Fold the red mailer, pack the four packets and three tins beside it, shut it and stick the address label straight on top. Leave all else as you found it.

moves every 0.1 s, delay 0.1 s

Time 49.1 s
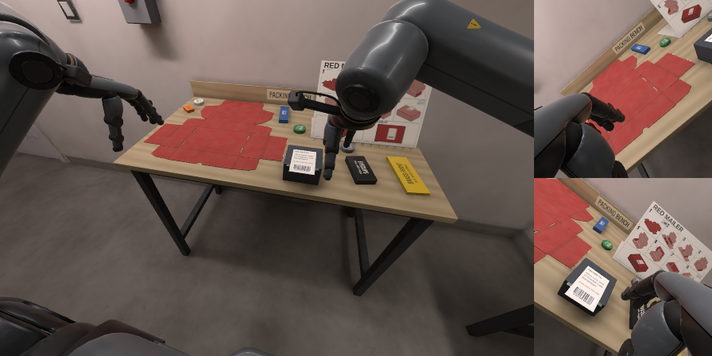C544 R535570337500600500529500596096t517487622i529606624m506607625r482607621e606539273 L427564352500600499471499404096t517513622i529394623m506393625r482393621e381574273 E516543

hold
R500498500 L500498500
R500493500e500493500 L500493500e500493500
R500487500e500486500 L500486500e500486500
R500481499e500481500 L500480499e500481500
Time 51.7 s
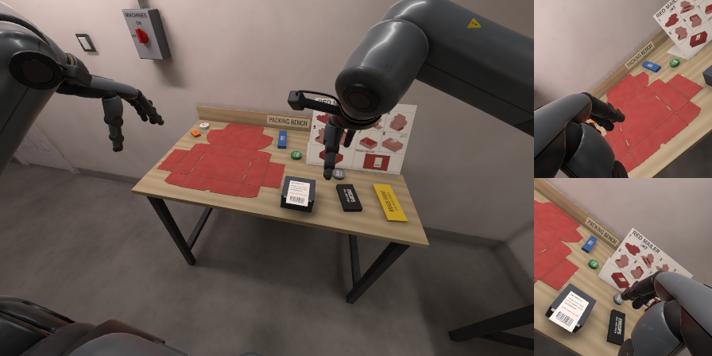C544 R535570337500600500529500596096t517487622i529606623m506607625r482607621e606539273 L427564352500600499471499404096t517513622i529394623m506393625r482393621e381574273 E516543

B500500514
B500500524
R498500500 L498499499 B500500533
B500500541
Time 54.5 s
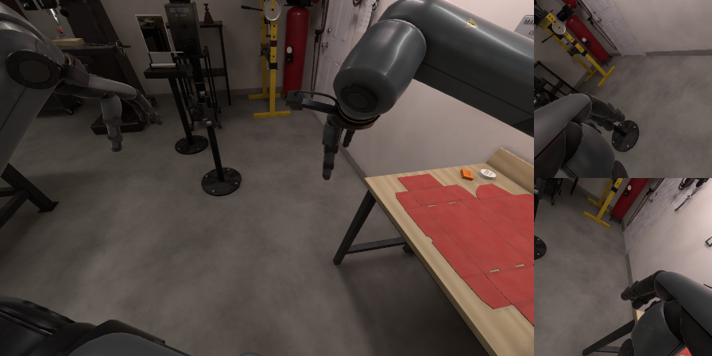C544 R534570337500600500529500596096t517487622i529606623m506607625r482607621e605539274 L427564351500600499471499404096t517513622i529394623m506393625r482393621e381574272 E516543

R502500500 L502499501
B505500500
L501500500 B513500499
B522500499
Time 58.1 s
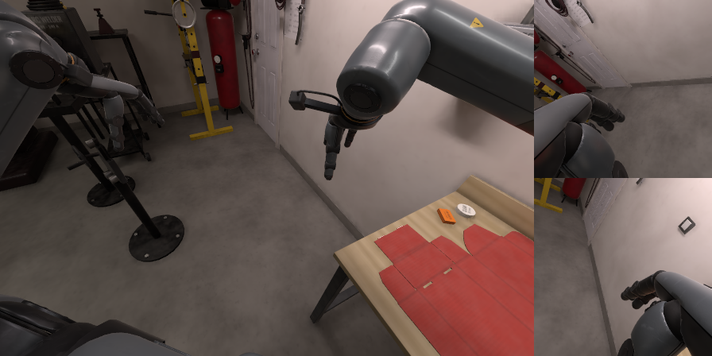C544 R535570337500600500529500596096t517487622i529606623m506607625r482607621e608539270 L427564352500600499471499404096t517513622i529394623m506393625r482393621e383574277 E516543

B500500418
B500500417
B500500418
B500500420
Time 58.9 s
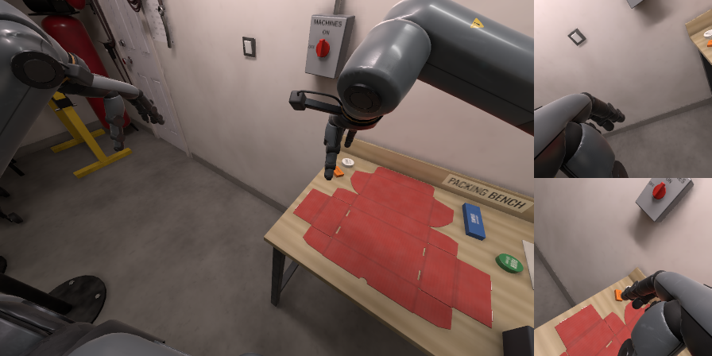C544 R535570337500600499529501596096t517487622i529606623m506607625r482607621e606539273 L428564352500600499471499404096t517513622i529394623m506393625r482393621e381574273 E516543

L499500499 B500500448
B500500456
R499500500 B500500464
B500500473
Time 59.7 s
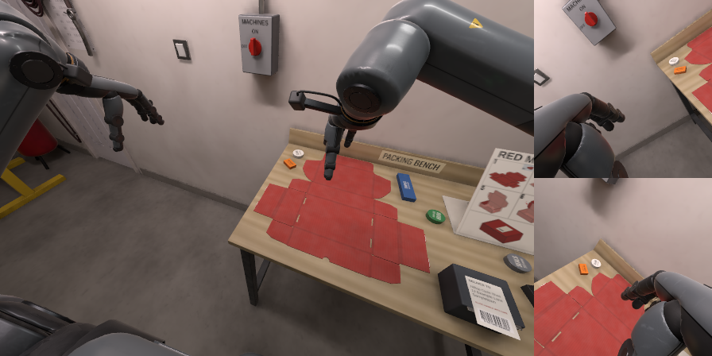C544 R535570337500600500529500596096t517487622i529606623m506607625r482607621e606539273 L427564351500600499471499404096t517513622i529394623m506393625r482393621e381574273 E516543

hold
hold
E499500
E486504
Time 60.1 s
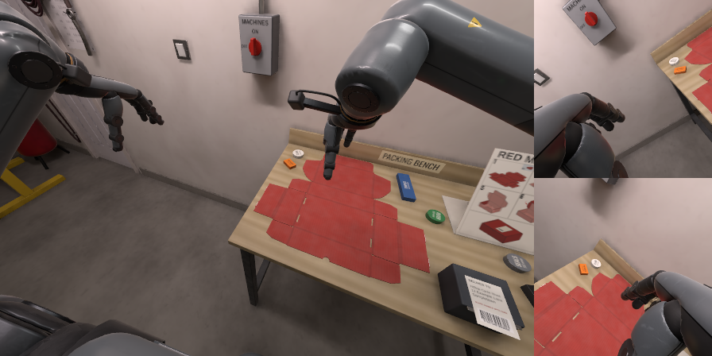C544 R535570337500600500529500596096t517487622i529606623m506607625r482607621e606539273 L427564352500600499471499404096t517513622i529394623m506393625r482393621e381574273 E516543

E459510
E429518
E411522
E413521
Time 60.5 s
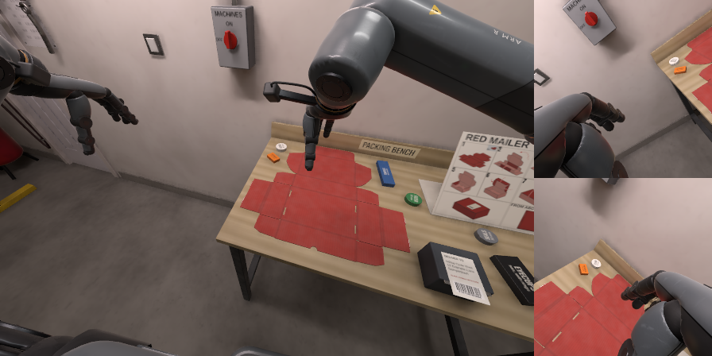C545 R524569340500600500520500598096t517487622i529606623m506607625r482607621e601538283 L416564344500600499480499402096t517513622i529394623m506393625r482393621e378574262 E511545

E437515
hold
hold
hold
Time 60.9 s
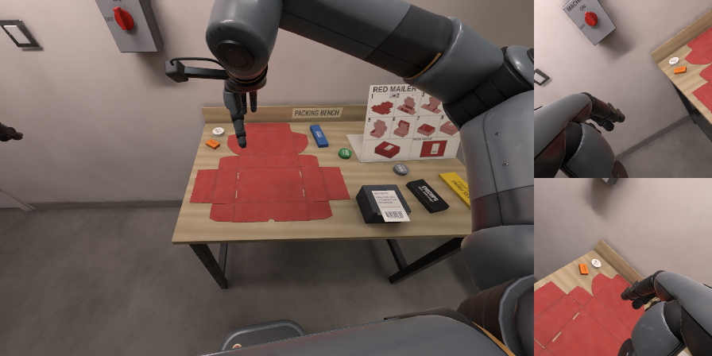C550 R485568342500600500485500599096t517487622i529606623m506607625r482607621e577537315 L382562309501600499515499401096t517513622i529394623m506393625r482393621e374572219 E491550

hold
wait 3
R499500499
R497502497498500502500
R494504493495500505500
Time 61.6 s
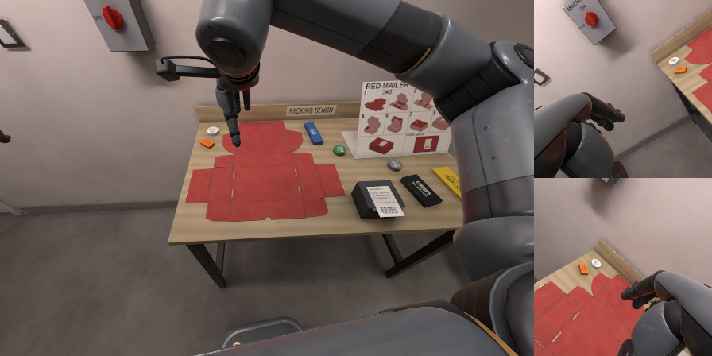C550 R483568342500600500483500599096t517487622i529606623m506607625r482607621e575536317 L380562307501600499517499401096t517513622i529394623m506393625r482393621e374572217 E490550

R490506488491501509500
R486507483487502512500e502510501
R482507479484502515500e503513501
R479506475480503518500e503517501
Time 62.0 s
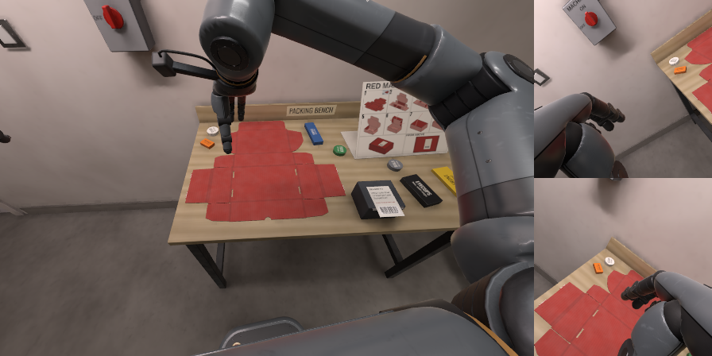C550 R478570337488598487484511598096t517487622i529606623m506607625r482607621e576540317 L380562307501600499517499401096t517513622i529394623m506393625r482393621e374572217 E490550

R477502471476505521500e503522501
R477496469471508523500e505524500 Le500499499
R477489468466510524500e504526499
R477480470461512526500e507530497
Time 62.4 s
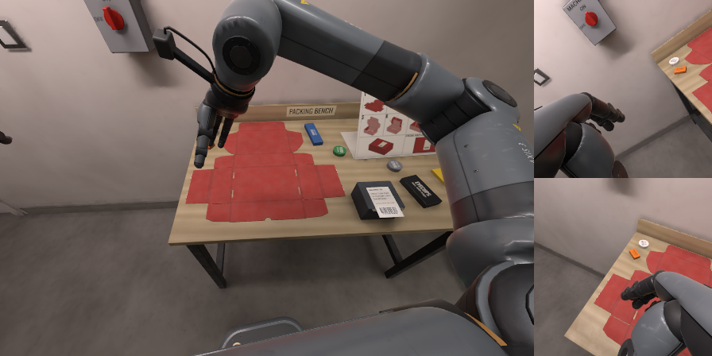C550 R467571324458580458484539590096t517487622i529606623m506607625r482607621e577549318 L380562307501600499517499401096t517513622i529394623m506393625r482393621e374572216 E490550

R479470475456514527500e505531496
R484461484450516526500e508536493
R491454496444518525500e507538491
R499449512439519525500e508538488
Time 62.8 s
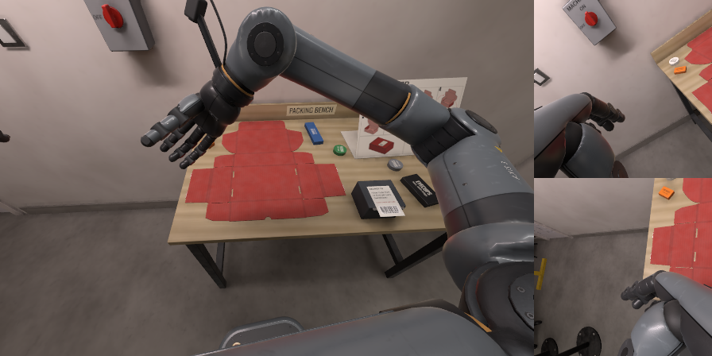C550 R457556312426521436476580554096t517487622i529606623m506607625r482607621e579562316 L380562307501600499517499401096t517513622i529394623m506393625r482393621e374571217 E490550

R509451529434519524500e510541484
R520456548429518523500e509541481
R530467564425516523500e509541478
R541482579422514523500e509541475
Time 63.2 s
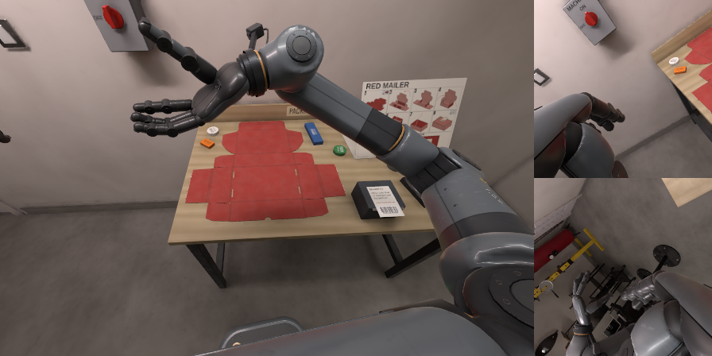C550 R460532325418447478451584478096t517487622i529606623m506607625r482607621e583578310 L380562307501600499517499401096t517513622i529394623m506393625r482393621e374572217 E490550

R550499591422514525500e508537473
R558519598422515526500e507533473
R564543598423516527500e507530473
R563559588429517525500e505524477
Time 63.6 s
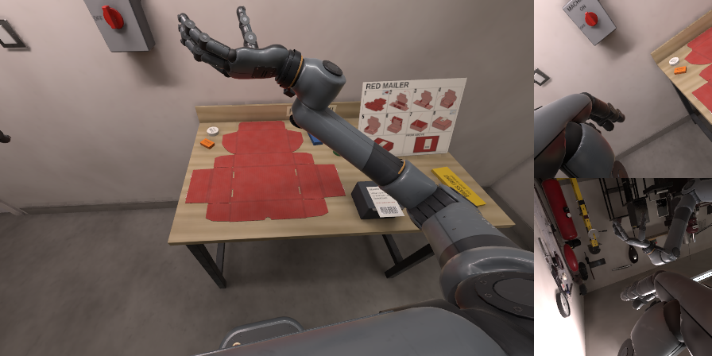C550 R481531365444448565423502436096t517487622i529606623m506607625r482607621e587592299 L380562307501600499517499401096t517513622i529394623m506393625r482393621e374572217 E490550

R556559574442520519500e501514486
R547546560457523510500e497504497
R540538548466523502500e495498505
R538535538469521499500e495495508
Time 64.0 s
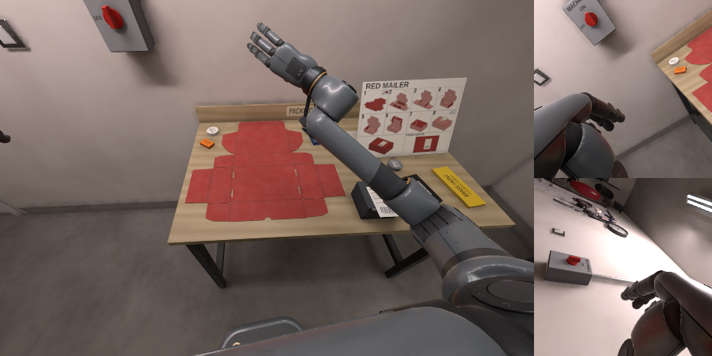C550 R506556399476511596421441487096t517487622i529606623m506607625r482607621e588598294 L380562307501600499517499401096t517513622i529394623m506393625r482393621e374572216 E490550

R537536529470520498500e495494509
R537536521471518498500e495494509
R542536515471518499500e494496508
R549536511471520502500e492499506
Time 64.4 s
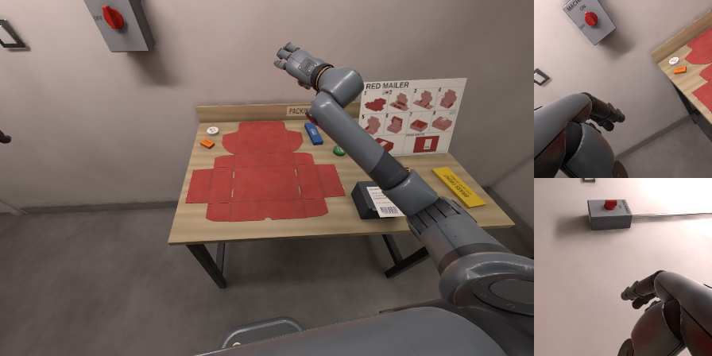C550 R523573413503553585423447536096t517487622i529606623m506607625r482607621e587595297 L380562307501600499517499401096t517513622i529394623m506393625r482393621e374572216 E490550

R553537507471521505500e490502505
R553538501471520507500e489504504
R547538494472518508500e489504503
R540537488474516508500e490504502
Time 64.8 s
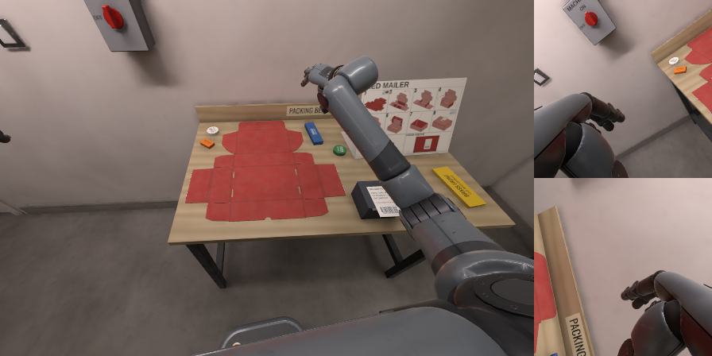C550 R546590414518584551442467575096t517487622i529606623m506607625r482607621e583596299 L380562307501600499517499401096t517513622i529394623m506393625r482393621e374572217 E490550

R533535484476513507500e491504501
R526532481478511506500e492503501
R519527481480509506500e493502501
R514523482482507506500e494502502
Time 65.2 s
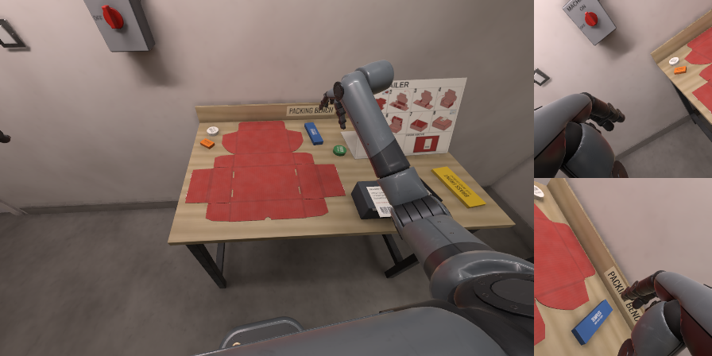C550 R560607407514598514462492592096t517487622i529606623m506607625r482607621e579598299 L380562307501600499517499401096t517513622i529394623m506393625r482393621e374572217 E490550

R511518484485506505500e495501502
R507514487488504504500e496501501
R504509490491503502500e497500501
R503506493494502501500e498500501
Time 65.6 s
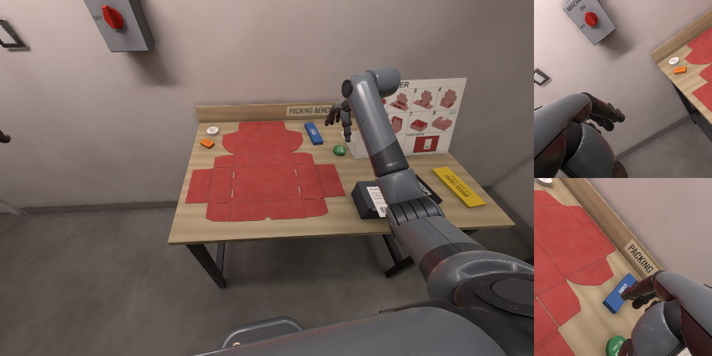C550 R565614399507599492469510595096t517487622i529606623m506607625r482607621e577599300 L380562307501600499517499401096t517513622i529394623m506393625r482393621e374572216 E490550

R502502497e499500500
hold
R500500500
hold
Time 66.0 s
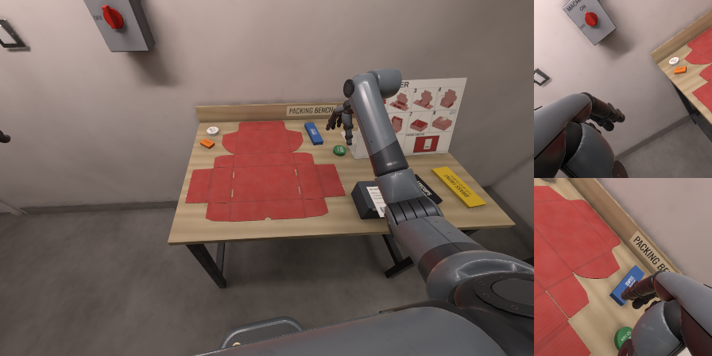C550 R566617397505599485471516594096t517487622i529606623m506607625r482607621e577599300 L380562307501600499517499401096t517513622i529394623m506393625r482393621e374572217 E490550

hold
Lm500501500
Lm500515500r501508501
Lm500547486r503537497
Li500501500m500555466r505562472
Lm500541455r504554453
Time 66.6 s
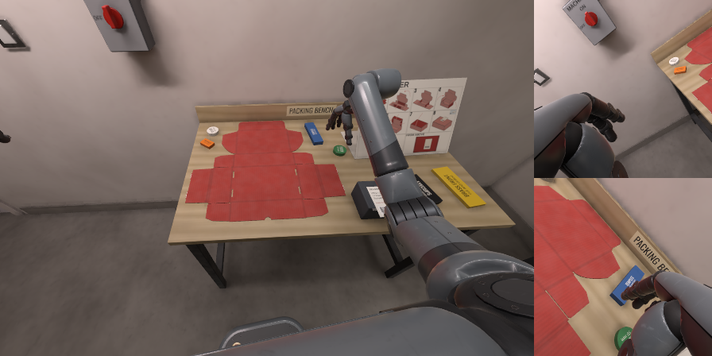C550 R566617397505599485471516594096t517487622i529606623m506607625r482607621e577599300 L380562307501600499517499401085t517513622i529394623m506428618r484419621e374572217 E490550

Lm500517466r501526453
Lr500505473
Lm500502494
Lm500501498r500500496
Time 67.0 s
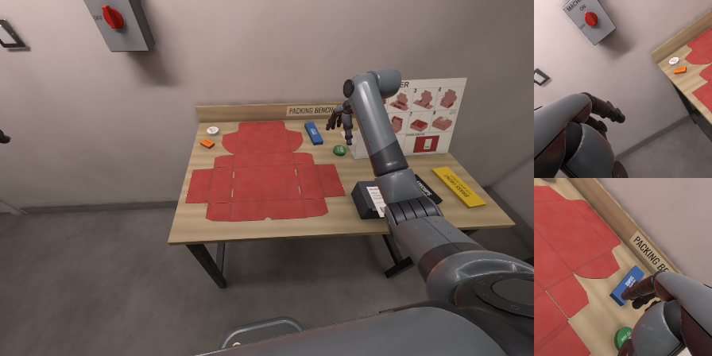C550 R566617397505599485471516594096t517487622i529606623m506607625r482607621e577599300 L380562307501600499517499401071t517513622i529395624m506456576r487460569e374572217 E490550

Rm500499500
Rm500485500r501492501 Lr500500499
Rm500453486r503463497
Ri500499500m500445466r505438472
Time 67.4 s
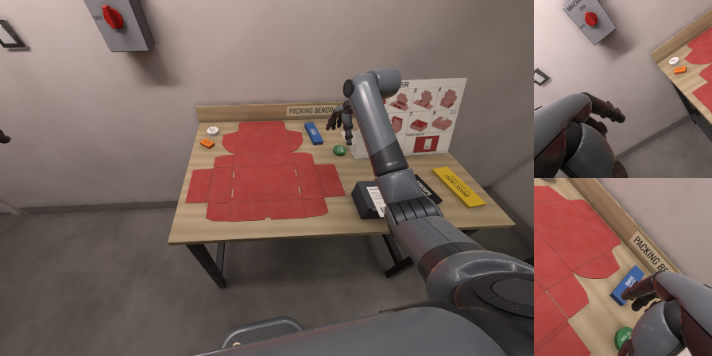C550 R566617397505599485471516594096t517487622i529606623m506597625r483601622e577599300 L380562307501600499517499401071t517513622i529395624m506456575r487460567e374572217 E490550

Rm500459455r504447451
Rm500483466r501474456
Rr500494477
Rm500498494r500499493
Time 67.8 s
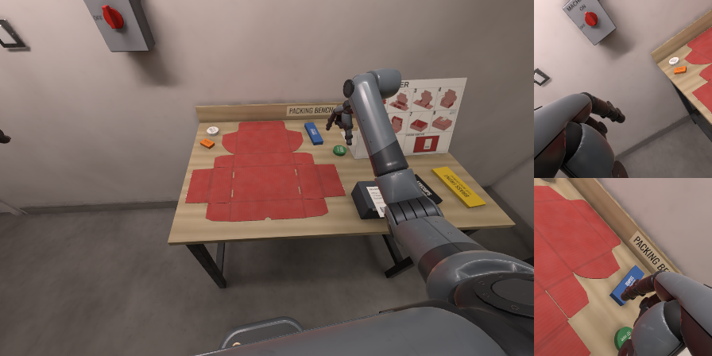C550 R566617397505599485471516594071t517487622i529605624m506545578r487540574e577599300 L380562307501600499517499401071t517513622i529395624m506456575r487460567e374572217 E490550

Rm500499498r500500494
R500510500t500505502i499489502 L505508508500501500500t500495502i499510502
R500528500t500511502i499484500 L513522522499503500500t500489502i499516500
R500542500t500511501i499485497 L519532532498504500500i499515498
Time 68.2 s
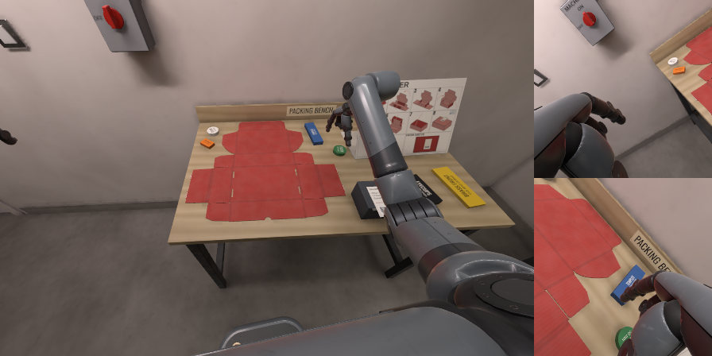C550 R566620397505599485471516594065t517490623i528598625m506544575r487540567e577599300 L382564310501600499515499401065t517510623i528401625m506456575r487460567e374572217 E490550

R500546500t500511500i499489491 L521536535498504500500t500489500i499511492
R501546500t500509495i499489485 L522536535499504500500t500490495i499511485
R500545499t500512488i499489488 L522535534499504500500t500490491i499511488
R500534499t500512485i500496494 L521535534499504500500t500488485i500505493
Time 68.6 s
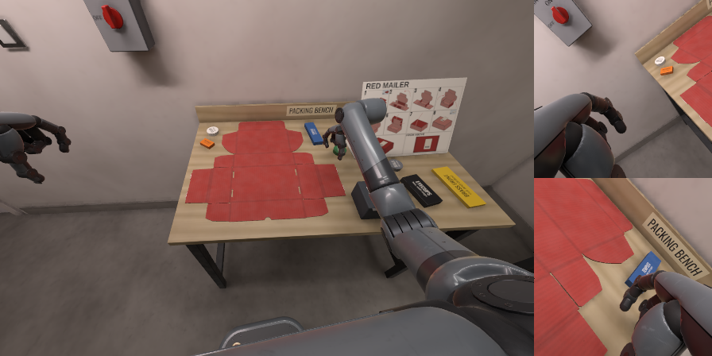C550 R566639397505599485471516594040t517505621i527579612m506544575r487540567e575604295 L391580324500600495509495401040t517495622i527421613m506456575r487460567e373567221 E490550

R500516500t500511489i500497499 L520536535499504500500t500489488i500503498e500502528
R500504500t500501502i500496499 L521536535500504500500t500495496i500502499e503514532
Rt500508502i499487496m500500497r500500498 L522536535500505500500t500497503i499509498m500500498r500500499
Rt500501497i500499500m500500499r500501500 L522536535499505500500t500498498i500502500m500499500r500500501
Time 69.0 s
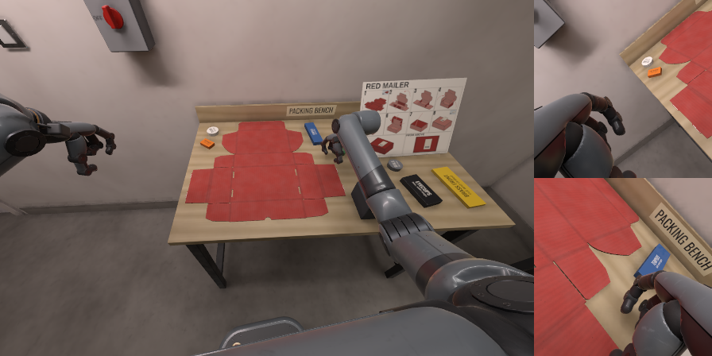C550 R566646397505599485471516594027t517515612i526573608m506544575r487540567e575606294 L400595339500600492503492400026t517484610i527425609m506456575r487460567e373566233 E490550

Rt500500495m500500501r500500501 L522535535499504500500t500499497r500500501
Rr500500501 L522535535500504500500m500500501
Rt500501499i500501500m500500501 L522535535500505500500t500500499
Ri500501500 L522535535499505500500t500499499i500499500
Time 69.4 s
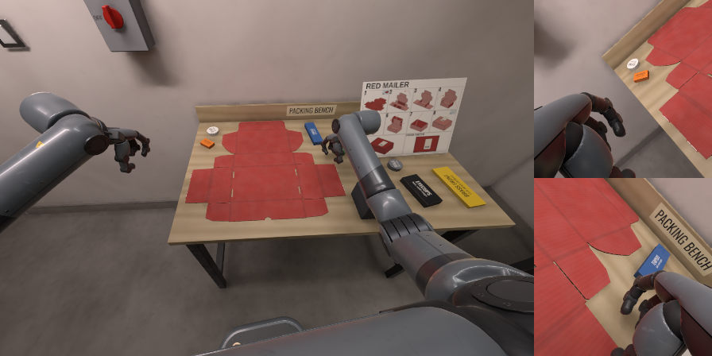C550 R566646397505599485471516594025t517517608i526573609m506544575r487540567e575606294 L410610354499599490496490401024t517482608i526427609m506456575r487460567e378576249 E490550

L522536535499504500500t500499500
L522536535499504501500
L522535535499504501500
L522535535499504500500
